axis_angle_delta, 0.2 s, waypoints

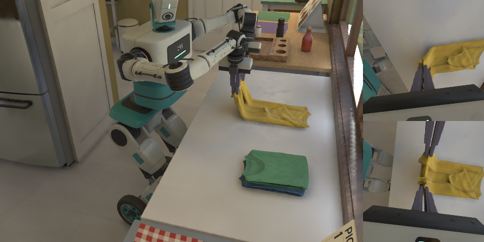R 415 1 888, -5 25 -97, 99 15 -1, 6. L 396 128 890, 5 -34 -94, 99 15 0, 4. Base. Camera 888 -1305 1601, -42 74 -53, 88 48 -3

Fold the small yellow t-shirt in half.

right position: 2.2 0.4 1.3; rotation: -0.12 -0.91 -0.40 0.2; gripper: 0.0
left position: 2.2 0.3 1.3; rotation: 0.11 -0.64 0.76 0.2; gripper: 0.0
base: 0.0 0.0 0.0
